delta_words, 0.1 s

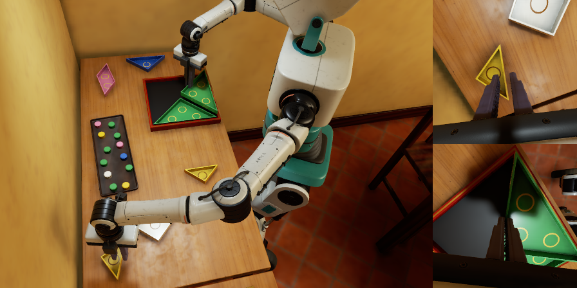R -30 1032 1124, 0 100 -1, 85 -1 -53, 3. L -198 1043 385, 0 100 0, 100 0 -3, 20. Base. Camera 1096, 6 79 62, 100 -8 0

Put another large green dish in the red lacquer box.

R right 1 down 6 tipaway 0 close 3 L right 0 B500500500
